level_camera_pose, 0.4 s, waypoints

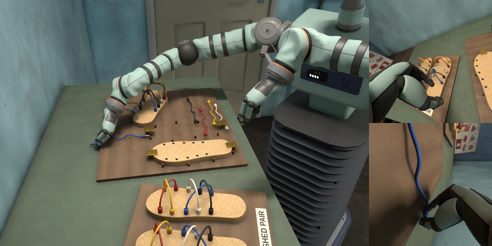R -287 616 808, -64 76 -8, 13 0 -99, 9, tips 12 25 105, 12 55 106, 6 37 55. L 155 416 639, -12 98 18, 71 -4 70, 15, tips 12 -20 105, 13 -59 105, 6 -36 62. Base. Camera 632, 0 56 83, 100 0 0
R428654452436576492513500401009t500500500i500500500m500500500 L539604410488598518571496570015t500500500i500500500m500500500 B500500500

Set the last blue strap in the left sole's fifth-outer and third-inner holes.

R428654452436576492513500401008t501500500i500499500m499499506 L539604410489598518571496570015
